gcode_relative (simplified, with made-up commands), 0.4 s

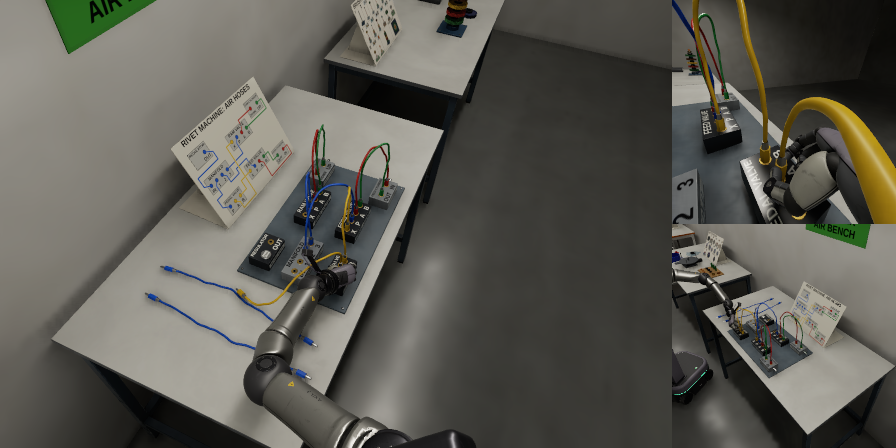R 74 -747 59, 3 -71 -71, -100 -8 3, 3, tips 18 28 91, 15 48 92, 5 38 52, -9 37 47. Base. Camera 201 0 1118, -9 -65 -76, -99 9 4

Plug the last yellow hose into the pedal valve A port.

G91 G1 X1.7 Y0.7 Z-8.8 A0.0 B-0.4 C-11.8 S0.0
